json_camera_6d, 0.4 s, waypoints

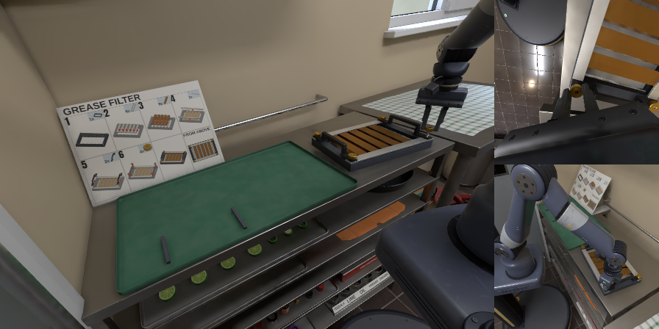R 587 -122 740, 10 85 52, -78 -26 57, 24. Base. Camera 417, -10 -85 -52
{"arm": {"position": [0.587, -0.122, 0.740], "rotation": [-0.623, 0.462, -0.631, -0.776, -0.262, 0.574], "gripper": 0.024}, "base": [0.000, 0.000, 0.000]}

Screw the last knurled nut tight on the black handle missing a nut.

{"arm": {"position": [0.588, -0.114, 0.746], "rotation": [-0.623, 0.462, -0.631, -0.776, -0.262, 0.574], "gripper": 0.012}, "base": [0.000, 0.000, 0.000]}
